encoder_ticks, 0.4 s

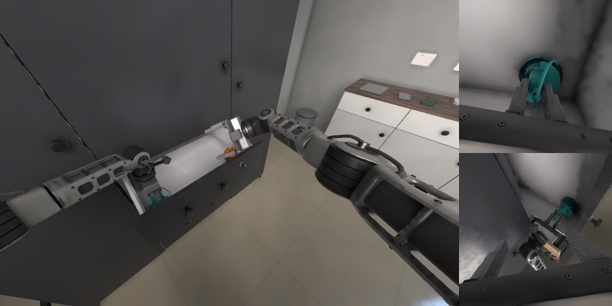R joints 73 -4 -79 22 137 -68 -151, 574 108 256, -10 88 -46, -47 -45 -76, 94. L joints 40 49 -55 82 -119 80 -22, 453 330 76, 0 0 -100, -74 -67 0, 24. Torso joints 445. Base. Head 6 42. Camera 123 8 624, 74 7 -67, 10 -100 0
2876,2000,1155,2294,3604,1278,335,94,2501,2604,1421,2978,689,2954,1794,24,445,0,0,2048,2112,2526

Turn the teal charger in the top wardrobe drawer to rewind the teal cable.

2877,2000,1155,2293,3604,1278,334,94,2500,2615,1401,3009,691,2947,1699,13,444,0,0,2048,2111,2526
